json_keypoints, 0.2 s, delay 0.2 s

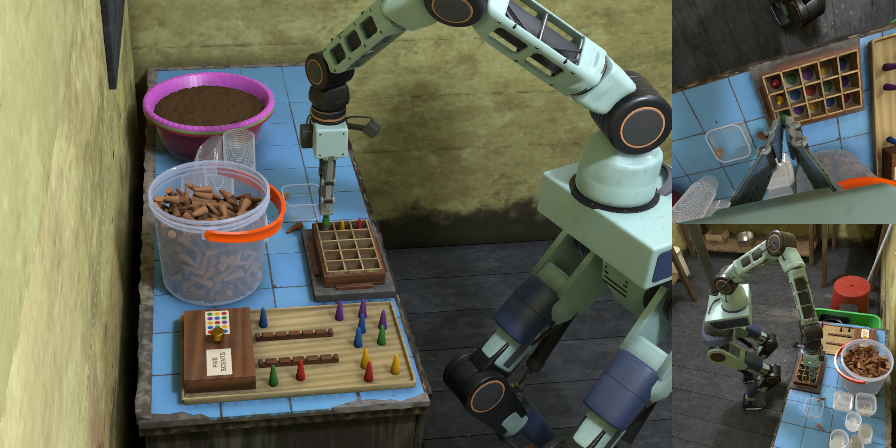R 362 -396 103, 0 0 -100, 37 93 0, 6. Base. Camera 1174 1014 1109, -43 -72 -54, -87 49 3
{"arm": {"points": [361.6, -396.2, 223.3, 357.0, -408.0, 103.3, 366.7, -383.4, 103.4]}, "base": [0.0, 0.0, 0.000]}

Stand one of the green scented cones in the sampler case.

{"arm": {"points": [361.5, -395.9, 207.1, 357.4, -406.8, 87.1, 366.2, -384.4, 87.1]}, "base": [-0.1, 0.1, 0.000]}
